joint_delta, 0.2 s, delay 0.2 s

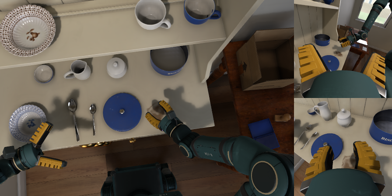R joints 16 33 3 141 141 46 -18, 499 -134 144, 73 50 -47, 57 -82 1, 45. L joints 31 14 2 131 68 76 33, 422 182 312, 30 -95 -7, -95 -30 6, 87. Torso joints 184. Camera 388 -79 1028, 18 -3 -98, -14 -99 0

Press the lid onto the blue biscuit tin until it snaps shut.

R350591495477701491422498 L500500500500500500500501
